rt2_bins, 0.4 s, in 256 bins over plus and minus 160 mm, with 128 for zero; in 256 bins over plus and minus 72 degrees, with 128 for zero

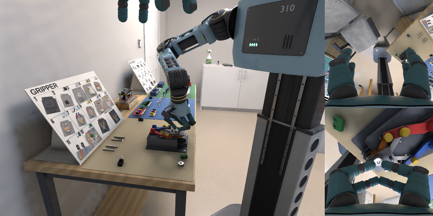R 284 -215 63, -17 -9 -98, 29 -96 4, 9, tips 19 -13 109, 19 12 110, -19 6 107, -19 -6 107. L 563 87 448, 0 0 -100, 0 -100 0, 112, tips 19 66 131, 19 -66 131, -19 -66 131, -19 66 131. Base. Camera 695 350 401, -47 -82 -33, -87 50 0

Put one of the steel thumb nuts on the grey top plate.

0 132 141 128 129 127 41 255 128 128 128 128 128 128 128 128 128 128 128 128 128 128 128 128 128 128 0 128 128 128 128 128 128 128 128 128 128 128 128 128 128 128
